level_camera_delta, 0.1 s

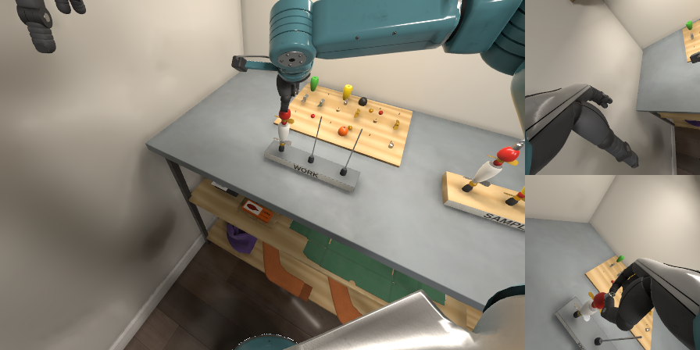R 59 307 468, 1 100 5, 28 -5 96, 2, tips 18 33 108, 19 55 109, 7 45 63. L -224 79 290, -14 99 -1, 27 2 -96, 96, tips 15 12 123, 21 -106 124, 4 -106 125. Base. Head -19 50. Camera 1325, 0 77 64, 100 0 0

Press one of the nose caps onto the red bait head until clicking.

R500501500500500500502t500498500i500502500m500500500 L500501500 B500500500 E501500
